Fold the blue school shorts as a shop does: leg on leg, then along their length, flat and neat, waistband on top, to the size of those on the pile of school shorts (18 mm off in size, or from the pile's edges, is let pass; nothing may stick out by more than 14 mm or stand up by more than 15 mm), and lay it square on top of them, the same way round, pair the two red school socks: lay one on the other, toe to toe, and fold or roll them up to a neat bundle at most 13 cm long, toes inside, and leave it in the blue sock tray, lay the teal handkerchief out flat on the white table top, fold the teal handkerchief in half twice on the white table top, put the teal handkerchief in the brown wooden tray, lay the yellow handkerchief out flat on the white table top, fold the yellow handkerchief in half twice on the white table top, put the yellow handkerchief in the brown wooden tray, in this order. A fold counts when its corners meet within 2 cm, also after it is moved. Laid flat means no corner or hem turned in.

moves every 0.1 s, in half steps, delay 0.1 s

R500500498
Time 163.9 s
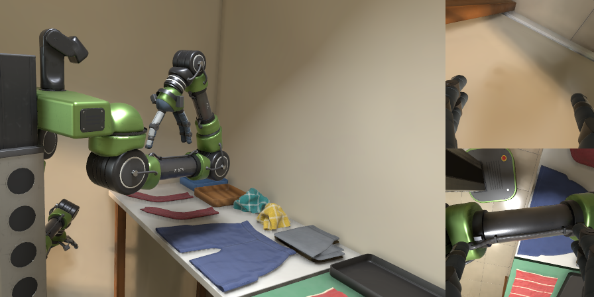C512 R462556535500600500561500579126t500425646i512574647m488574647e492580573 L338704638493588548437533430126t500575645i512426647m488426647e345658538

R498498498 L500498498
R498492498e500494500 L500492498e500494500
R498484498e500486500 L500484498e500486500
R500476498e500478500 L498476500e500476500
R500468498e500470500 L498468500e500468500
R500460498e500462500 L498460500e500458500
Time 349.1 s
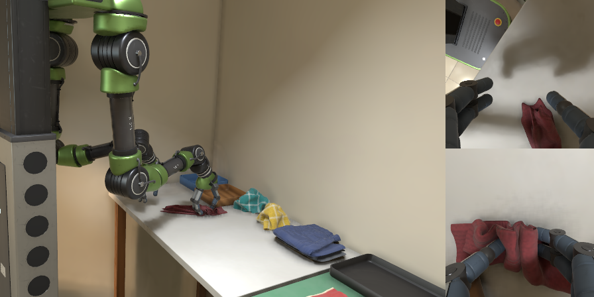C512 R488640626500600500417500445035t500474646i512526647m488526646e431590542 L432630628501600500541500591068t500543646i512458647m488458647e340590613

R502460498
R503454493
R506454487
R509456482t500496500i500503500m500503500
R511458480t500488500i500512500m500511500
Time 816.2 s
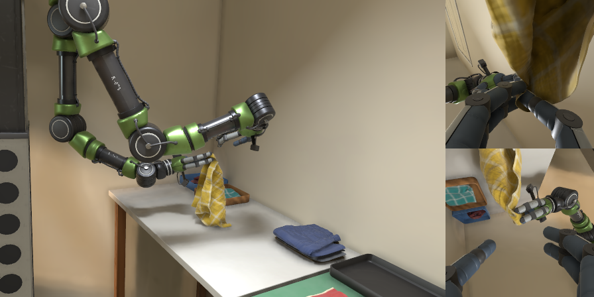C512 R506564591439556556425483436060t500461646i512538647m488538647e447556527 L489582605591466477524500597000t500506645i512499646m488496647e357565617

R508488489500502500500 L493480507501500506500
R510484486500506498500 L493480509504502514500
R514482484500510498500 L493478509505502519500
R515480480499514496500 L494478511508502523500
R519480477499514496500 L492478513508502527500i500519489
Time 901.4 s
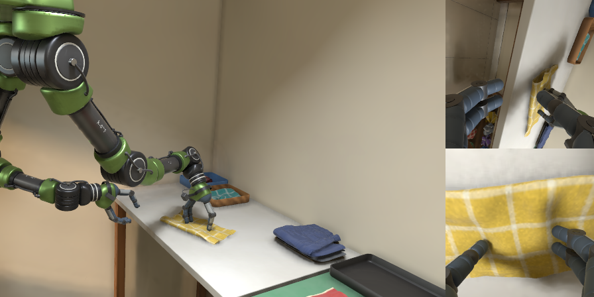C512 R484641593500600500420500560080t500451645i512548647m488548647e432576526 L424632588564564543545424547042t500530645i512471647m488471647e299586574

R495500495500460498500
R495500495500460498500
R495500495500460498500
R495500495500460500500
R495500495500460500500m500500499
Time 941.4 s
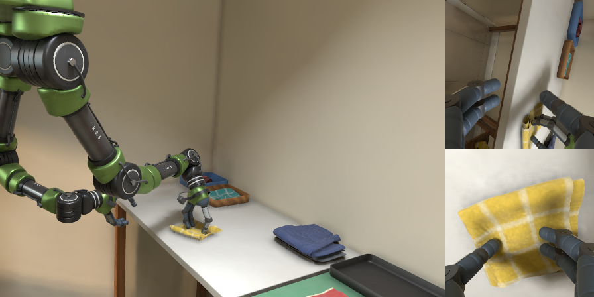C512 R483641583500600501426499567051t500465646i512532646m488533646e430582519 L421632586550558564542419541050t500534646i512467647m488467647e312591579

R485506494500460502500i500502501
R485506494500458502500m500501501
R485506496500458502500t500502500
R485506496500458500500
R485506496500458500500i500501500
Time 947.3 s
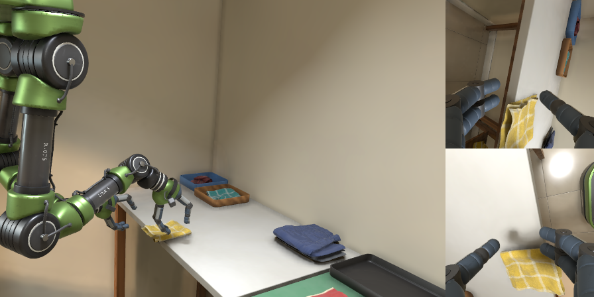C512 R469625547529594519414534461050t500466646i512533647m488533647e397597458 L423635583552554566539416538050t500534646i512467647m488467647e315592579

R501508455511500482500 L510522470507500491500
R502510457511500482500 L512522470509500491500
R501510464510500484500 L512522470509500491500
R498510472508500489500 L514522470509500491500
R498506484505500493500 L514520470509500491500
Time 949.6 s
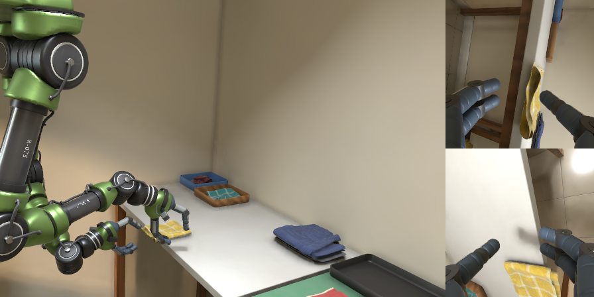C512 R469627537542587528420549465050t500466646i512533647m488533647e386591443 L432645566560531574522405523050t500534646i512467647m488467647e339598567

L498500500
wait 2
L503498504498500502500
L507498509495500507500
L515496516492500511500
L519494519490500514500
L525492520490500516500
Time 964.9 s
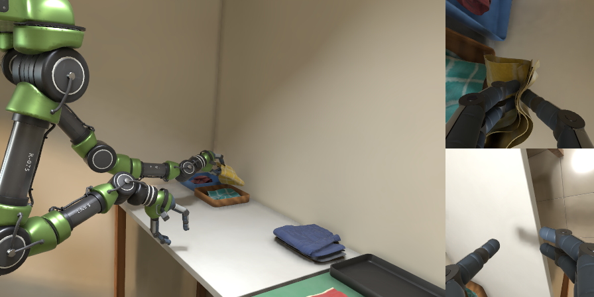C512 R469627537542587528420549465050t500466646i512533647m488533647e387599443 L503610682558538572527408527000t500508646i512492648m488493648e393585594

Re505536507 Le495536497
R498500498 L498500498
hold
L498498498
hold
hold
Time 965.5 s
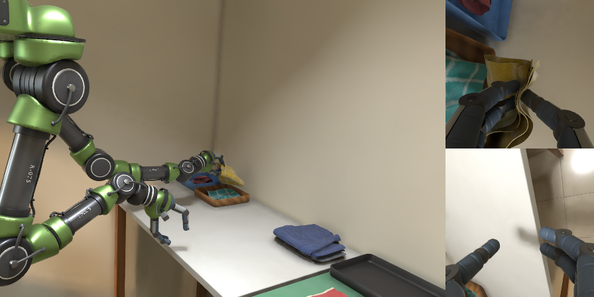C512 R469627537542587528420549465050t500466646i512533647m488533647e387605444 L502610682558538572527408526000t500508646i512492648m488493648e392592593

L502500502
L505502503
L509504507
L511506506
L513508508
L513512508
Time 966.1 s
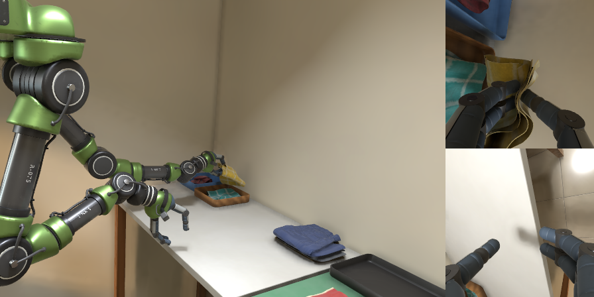C512 R469627537542587528420549465050t500466646i512533647m488533647e387605444 L504611683558538572527408526000t500508646i512492648m488493648e394590594

L513512508
L511514508
L509514507e524480514
L507516505e522482513
L505514503e518484509
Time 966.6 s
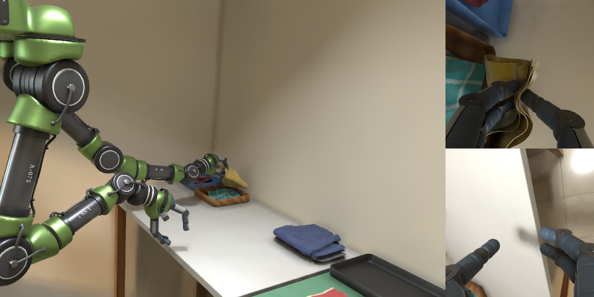C512 R469627537542587528420549465050t500466646i512533647m488533647e387605444 L507614685558538572527407526000t500508646i512492648m488493648e399585597

L502510502e515486508
L500506500
hold
hold
hold
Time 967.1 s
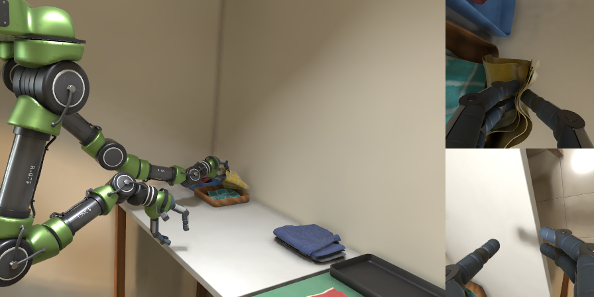C512 R469627537542587528420549465050t500466646i512533647m488533647e387606444 L508617686558538572527407526000t500508646i512492648m488493648e401583599

hold
L498500498
L496504499498498502500
L495508497497498505500
L493510495497500505500
L491510493495500507500
L487510492495500507500
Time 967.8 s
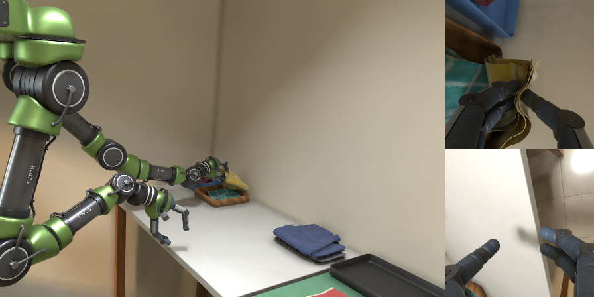C512 R469627537542587528420549465050t500466646i512533647m488533647e387606444 L508618685557540572529408528000t500508646i512492648m488493648e401584598

L487506492495500507500
L486506490495500507500
L484506490495500507500
L486504490495500509500
L486506490493500509500
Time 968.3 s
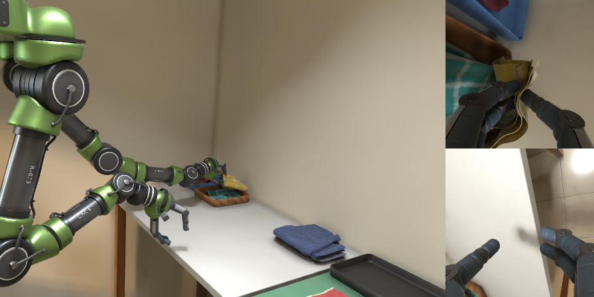C512 R469627537542587528420549465050t500466646i512533647m488533647e387606444 L505621684555546570534411531000t500508646i512492648m488493648e397587596

L486506490494500511500
L486506490493500509500
L486508490493500509500
L486508490493500509500
L487506492493500509500
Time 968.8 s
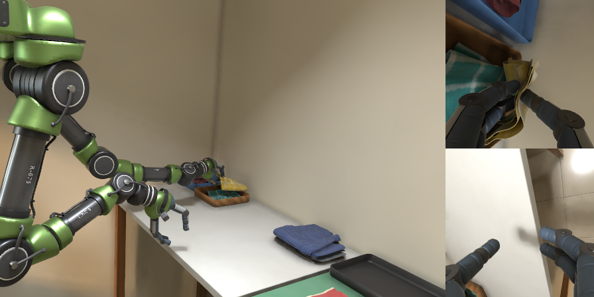C512 R469627537542587528420549465050t500466646i512533647m488533647e387606444 L502623682551553568540415535000t500508646i512492648m488493648e394591594

L489506492495500509500
L491504493497500507500
hold
hold
hold
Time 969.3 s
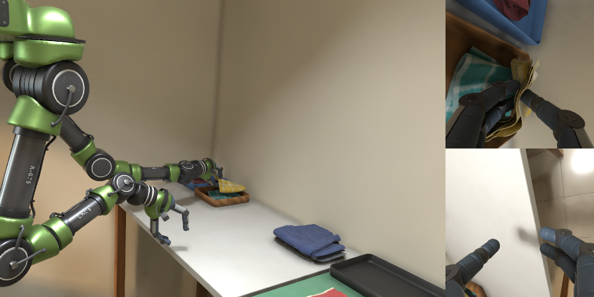C512 R469627537542587528420549465050t500466646i512533647m488533647e387606444 L500624681548558566545419538000t500508646i512492648m488493648e392592593

hold
L496500499498500502500
L493502497497500505500
L491504495495500507500
L489506494493500509500
L489508494492500511500
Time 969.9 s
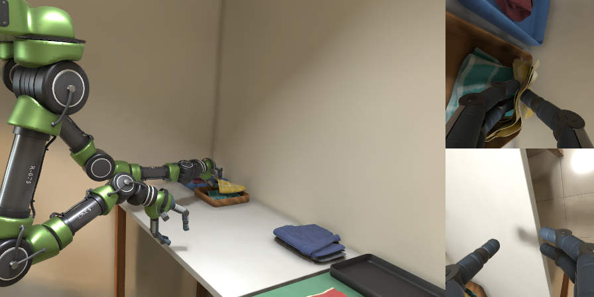C512 R469627537542587528420549465050t500466646i512533647m488533647e387606444 L500625680547560565547421540000t500508646i512492648m488493648e392592593

L489508494490500514500
L489508494490500514500
L491508493492500513500
L491508493492500513500
L493510493492500513500
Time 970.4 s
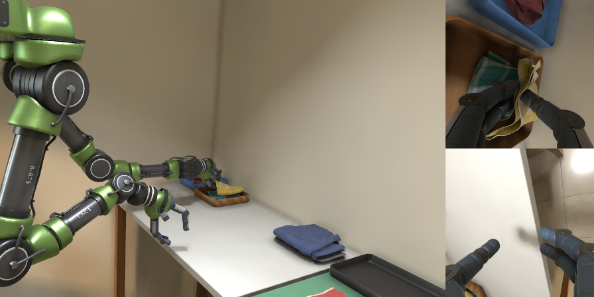C512 R469627537542587528420549465050t500466646i512533647m488533647e387606444 L498628679541568561553428545000t500508646i512492648m488493648e392593593

L493508495492500513500
L493510495492500513500
L493508495490500512500
L493508495490500512500
L493508497490500514500
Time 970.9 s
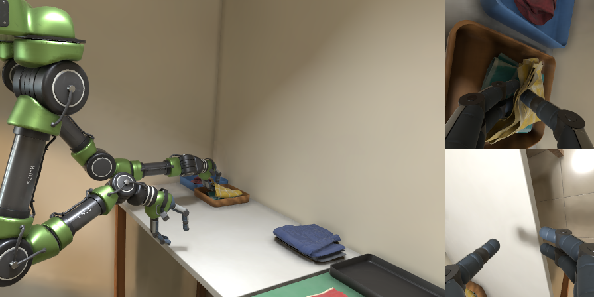C512 R469627537542587528420549465050t500466646i512533647m488533647e387606444 L496630678534575556560437549000t500508646i512492648m488493648e393592593

L493508497492500513500
L493506497492500513500
L495506497492500511500
L498502498492500511500
L498502498
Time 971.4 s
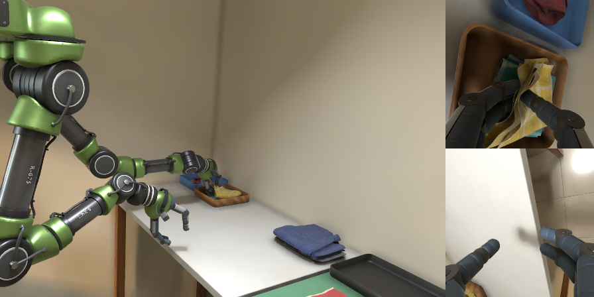C512 R469627537542587528420549465050t500466646i512533647m488533647e387606444 L495632677526582551566446553000t500508646i512492648m488493648e395590595

L498500498497500505500
hold
hold
hold
L498494498497498505500t500489495i500509496m500509496
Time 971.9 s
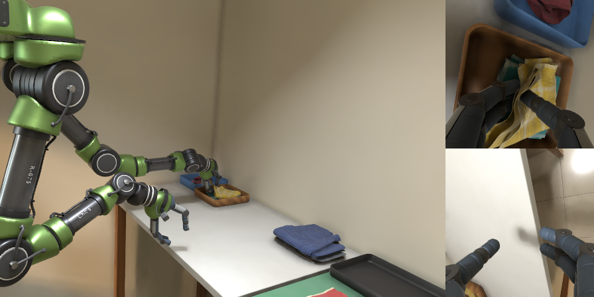C512 R469627537542587528420549465050t500466646i512533647m488533647e387606444 L495633677523584549568450554000t500508646i512492648m488493648e396588596

L496490499491496509500t500503499i500496499m500495499
R500498500 L495488497490496512500t500520500i500480499m500480499
L493488495488496512500t500524500i500476499m500479499
L493488495488494512500t500521500i500480500m500479500
L493488495488492512500m500488500
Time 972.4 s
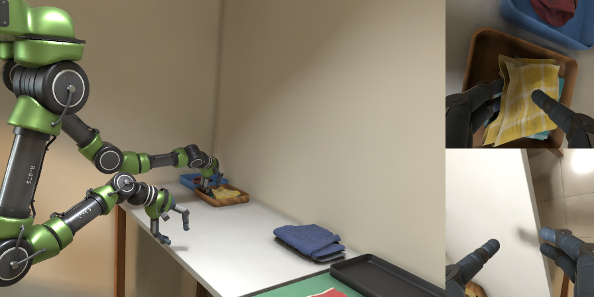C512 R470627537542587528420549465050t500466646i512533647m488533647e387606444 L494632676516588544569458559035t500527646i512474647m488476647e398586597

L491490493488490512500
L489490494489488510500
L489490494489490510500
L489492494491492507500
L491490493493494507500
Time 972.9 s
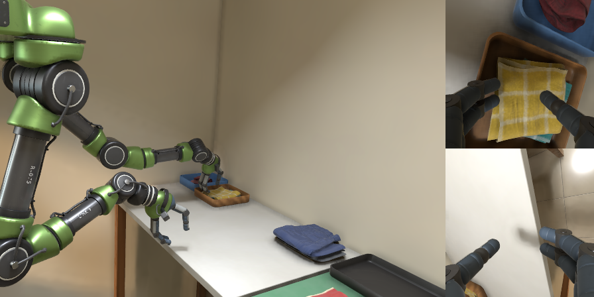C512 R470627537542587528420549465050t500466646i512533647m488533647e387606444 L492630675506593537568469567050t500534646i512467647m488467647e402582599

L489494492495494505500
L489492492
L489492492
L489492494
L491494493
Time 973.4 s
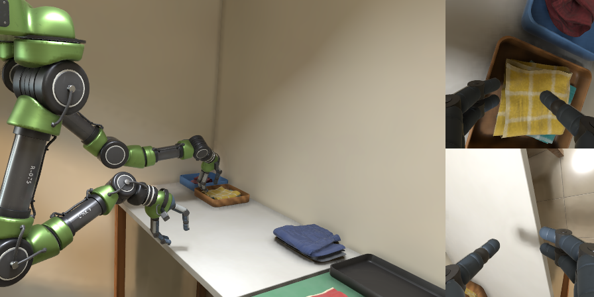C512 R470627537542587528420549465050t500466646i512533647m488533647e387606444 L490629674503594534566473570050t500534646i512467647m488467647e403582599

L491492495
L493492497
L493492497
L495492497
hold
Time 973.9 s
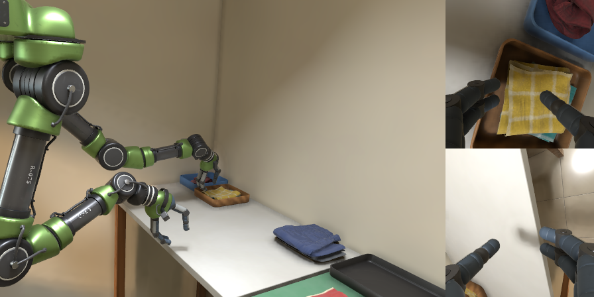C512 R470627537542587528420549465050t500466646i512533647m488533647e387606444 L489627673503594534566472570050t500534646i512467647m488467647e401583598

L498496498
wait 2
L495492497
L493486495502502498500
L488480488
L481478483503504495500
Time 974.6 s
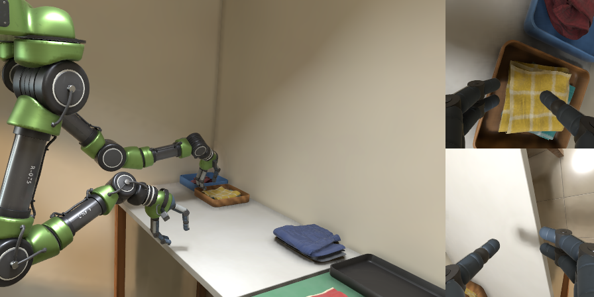C512 R470627537542587528420549465050t500466646i512533647m488533647e387606444 L489626672503594535566472569050t500534646i512467647m488467647e401584597

L477478479505504493500
L472482476507504493500
L472486474507502491500
L472488474507502493500
L470490474507502493500
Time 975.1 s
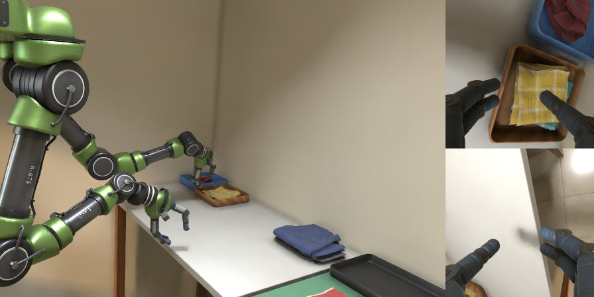C512 R470627537542587528420549465050t500466646i512533647m488533647e387606444 L484622668509592538567466566050t500534646i512467647m488467647e394591593

L472492476507504493500
L474494478505504493500
L481496483505502495500
L488498490
L493498495
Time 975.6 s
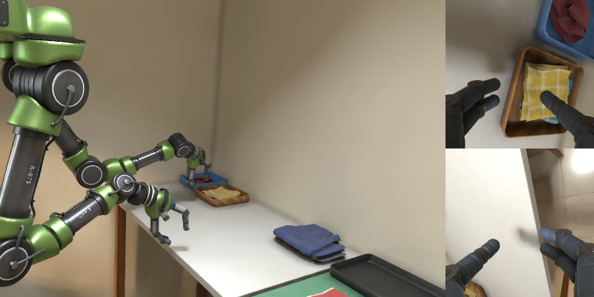C512 R469627537542587528420549465050t500466646i512533647m488533647e387606444 L479621664514590542566460563050t500534646i512467647m488467647e386598588

L498500498500500500500
L498498498
hold
R498498500t500497500i500504500m500504500 Lt500504500i500495500m500496500
R504496512502500502500t500488500i500512500m500512500 L493496497t500512500i500487500m500487500
R510490525505498505500t500481500i500520500m500519500 L487494496500498498500t500520500i500480500m500480500
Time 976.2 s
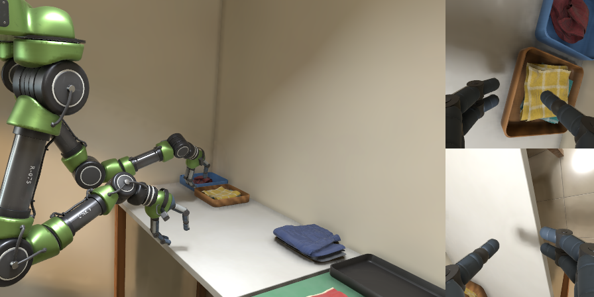C512 R470627537542587528420549465054t500464646i512535647m488535647e387606444 L478621663514589542566460563055t500537646i512465647m488465647e386598587

R519486546510496511500m500516499 L479490495501498496500t500525500i500475500m500475500
R525482561513494516500 L473486494501496494500t500526499i500474499m500478500
R529480570515492518500 L471482494501496494500t500521499i500478499m500483500
R531478574515492520500 L469482495501496496500i500487499m500488500
R529480574515492520500 L469482495501496496500t500505500m500491499
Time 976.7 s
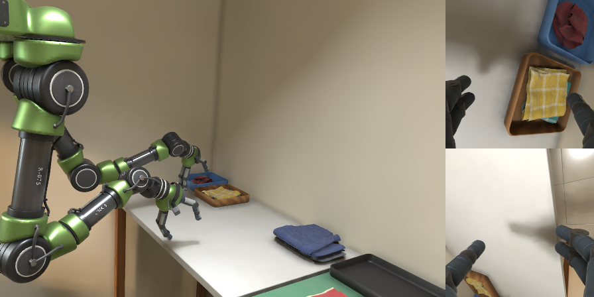C512 R474624549532588536417544466089t500446646i512553647m488553647e392609455 L474618662516589543563457564125t500572645i512428647m488432647e382600586

R530480576517492520500 L469484493501496496500
R530484576517492520500 L469484493501496494500
R530484576517492520500 L471482492501496494500
R528486577515494520500 L471482492501496494500
R528488577515494520500 L471482492501496494500
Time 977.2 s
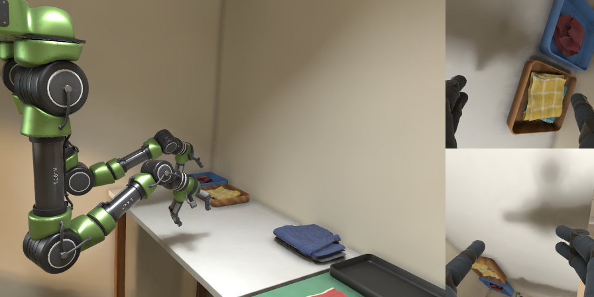C512 R481621566516586548413535466090t500446646i512553647m488553646e404612471 L468615661518588544560454566126t500575645i512426646m488426646e377603584

R526492577517492520500 L469484493501496494500
R526494577517492520500 L469484495501496494500
R526496577517494520500 L471484494501496496500
R526498579515498518500 L471484494501496496500
R524500579513498516500 L471484494501496494500
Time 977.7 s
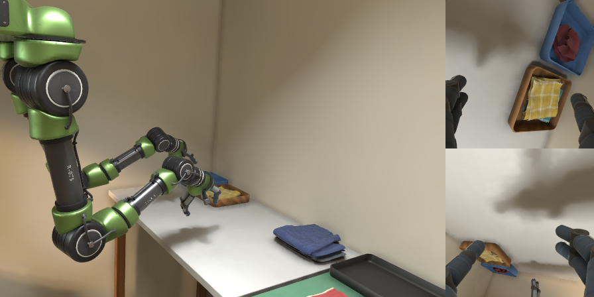C512 R486620583501581558410526465090t500446646i512553647m488553646e415610484 L462612660521586546556451567126t500575645i512426646m488426646e372605581

R522502580513498516500 L471484494501496494500
R520502580513498516500 L471484494501496494500
R520502578513500516500 L473482496501496496500
R522502580512500514500 L473482496501496494500
R520504580513500516500 L473484496501496494500
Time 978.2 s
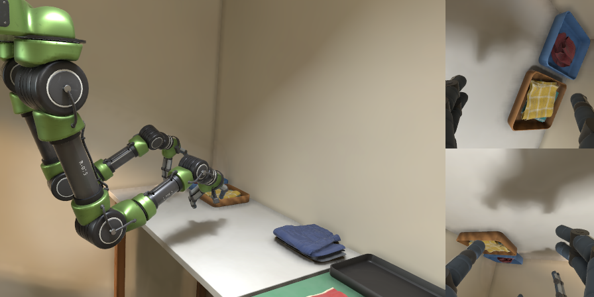C512 R491620601490575565408517466090t500446646i512553647m488553646e425606495 L456608659523585547552448568126t500575645i512426646m488426646e368607579

R520506580513498516500 L473484494501496494500
R518506578513498518500 L471486494501496494500
R516506578515498518500 L471486494501494494500
R514506579515498518500 L471486496503494493500
R510508581513500516500 L471486496503496493500
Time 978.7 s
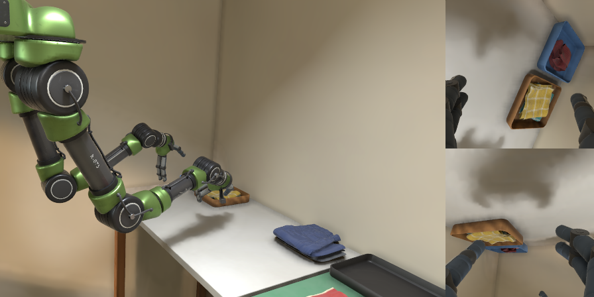C512 R495622619480567572406508466090t500446646i512553647m488553646e434600506 L450605658526584548547445570126t500575645i512426646m488426646e364608577

R510508581510500511500 L471488494501496494500
R508512582507500507500 L471488494501496494500
R508514580507500505500 L471490494501496494500
R504518578507500507500 L471490494501496494500
R502518577507502507500 L473490494501496492500
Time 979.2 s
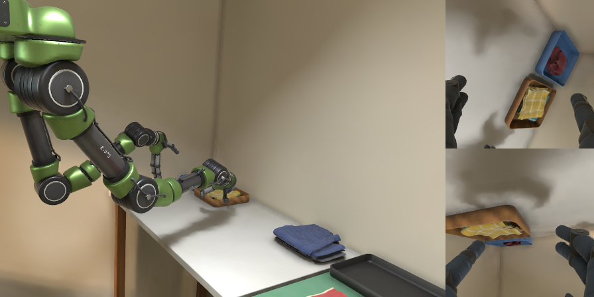C512 R498625637474560576406503466090t500446646i512553647m488553646e441590519 L444603658528582550542442570126t500575645i512426646m488426646e359610575

R499518563505502507500 L477494493501496494500
R497516547505502505500 L481496495501498494500
R496510525
R498504510
hold
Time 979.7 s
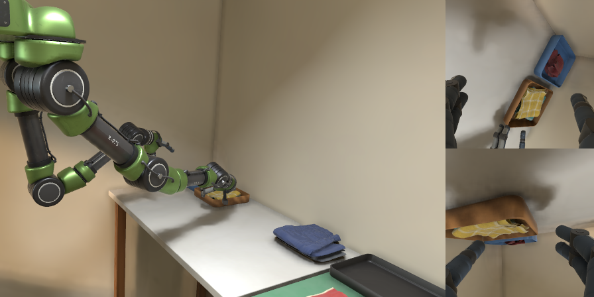C512 R497628649472556578406500466090t500446646i512553647m488553646e447579530 L440602657531580551538440571126t500575645i512426646m488426646e355610572

hold
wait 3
R497496496
R497494494
hold
hold
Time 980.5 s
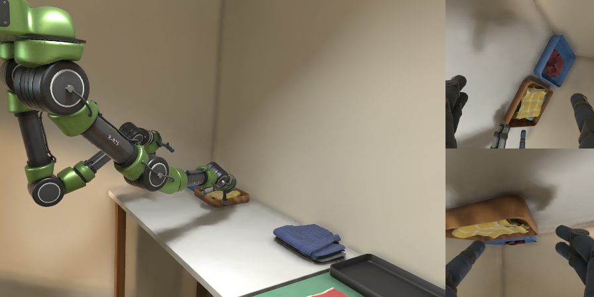C512 R497628649472556578406500467090t500446646i512553647m488553646e447578530 L440602657531580551538440571126t500575645i512426646m488426646e355611572

hold
hold
R495498497 B501500500
R493498495 B502500500
R491498491 B505500500
R488498490 B507500500
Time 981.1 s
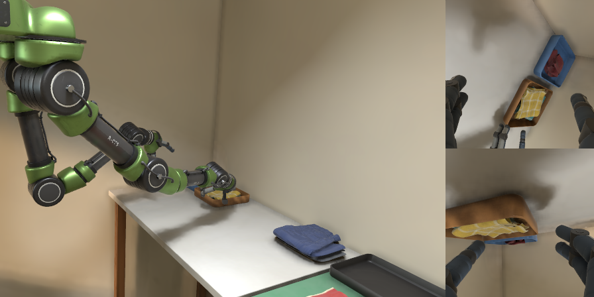C512 R497628649472556578406500467090t500446646i512553647m488553646e446579530 L441602657531580551538440571126t500575645i512426646m488426646e355610572

R484500488 B509500500
R480500487 B510500500
R475498484 B511500500
R473496480 B512500500
R470496478500498500500 B514500500
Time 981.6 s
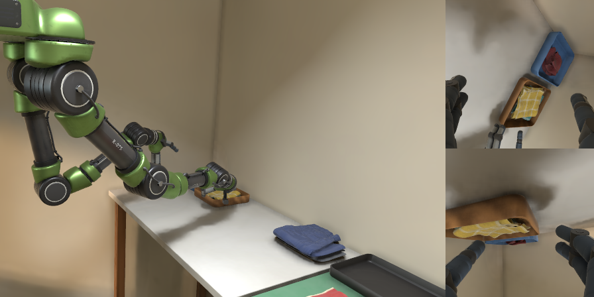C512 R498628649473556578406500467090t500446646i512553647m488553646e447584529 L445602660531580551538440571126t500575645i512426646m488426646e359610575

R468498478 B515500500
R468500478 B516500500
R466500477 L500498500 B516500500
R466496475 B517500500
R464498475 B517501500
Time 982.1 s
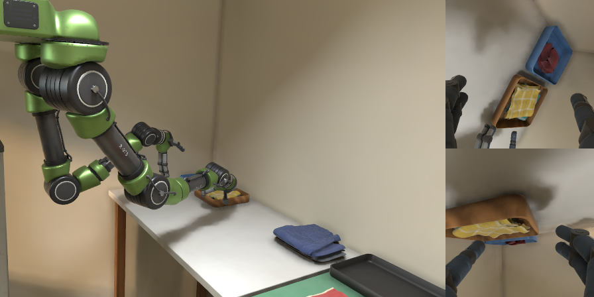C512 R498628649472556578406500466090t500446646i512553647m488553646e448591528 L452602665531580551538441571126t500575645i512426646m488426646e366610579

R466498475 B517501500
R466498477 B517500500
R466498477 B516500500
R468498477 L499498496 B516500500
R470498478 B514500500
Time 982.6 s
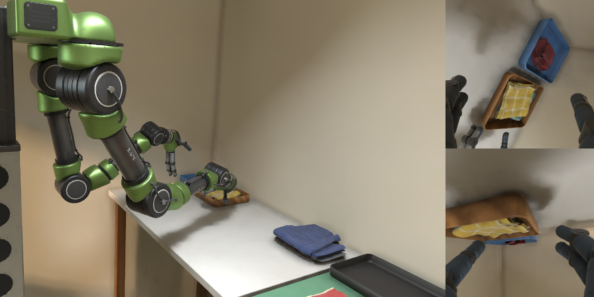C512 R498628649472556578406500466090t500446646i512553647m488553646e450597527 L459602670531580551538441571126t500575645i512426646m488426646e373610584

R473498480 B513500500
R475500482 B512500500
R477496483 B511500500
R480498485 B509500500
R484498488 B507500500
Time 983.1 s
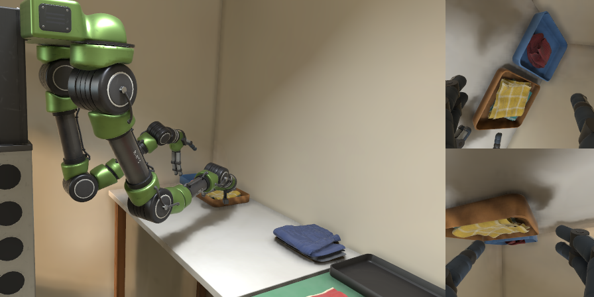C512 R498628649472556578406500466090t500446646i512553647m488553646e451600526 L464602673531580551538440571126t500575645i512426646m488426646e378610588

R486498490 B506500500
R489498494 B504500500
hold
hold
hold
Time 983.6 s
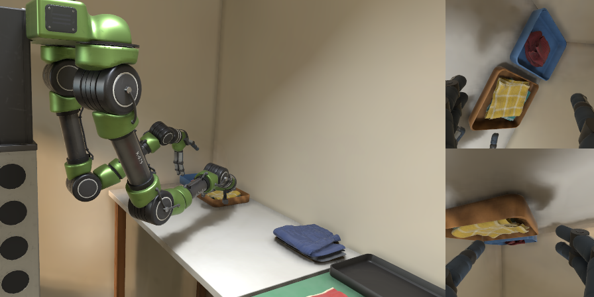C512 R497628649472556578406500466090t500446646i512553647m488553646e452602525 L466602675531580551538440571126t500575645i512426646m488426646e381610590

hold
hold
hold
L506500501497500505500
L514504502493500509500
L525508506486500516500
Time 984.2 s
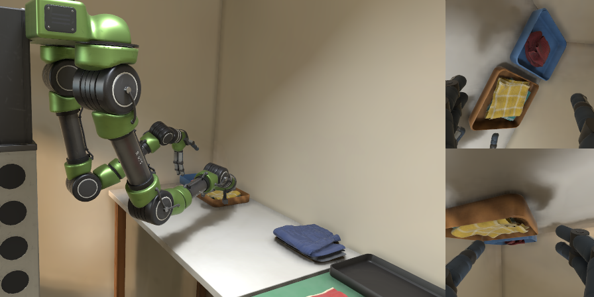C512 R497628649472556578406500466090t500446646i512553647m488553646e452602525 L466602675530581551539441571126t500575645i512426646m488426646e381610590

L534512509483500521500
L538514510479498523500
L538516508477498524500
L538516508478498526500
L538516508480500525500
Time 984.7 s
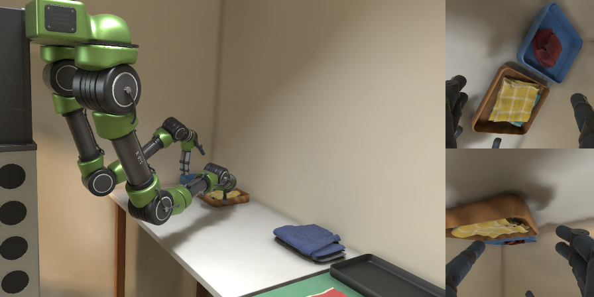C512 R497628649472556578406500466090t500446646i512553647m488553646e452602525 L472606677518590540545456578126t500575645i512426646m488426646e393607598

L538518508480500525500
L535520507479500523500
L535522507477500524500
L536526509475500522500
L536528509475500520500
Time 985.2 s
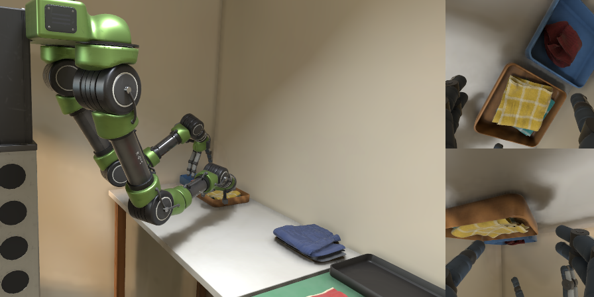C512 R497628649472556578406500466090t500446646i512553647m488553646e452602525 L480610678500597525551479583126t500575645i512426646m488426646e407599607

L536530509474498518500
L535532507474498518500
L535534507472498518500
L533538507472500518500
L531538505474500518500
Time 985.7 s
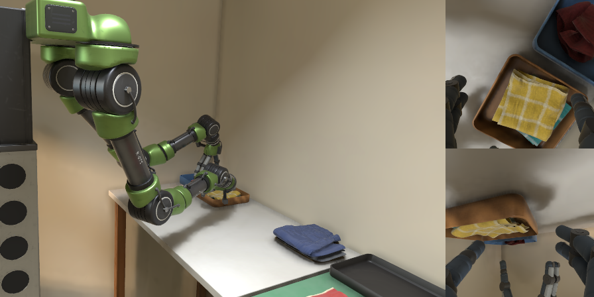C512 R497628649472556578406500466090t500446646i512553647m488553646e452602525 L488618680485599506552503585126t500575645i512426646m488426646e419589615

L525534504478500515500
L518524501484500513500
L510514500
hold
hold
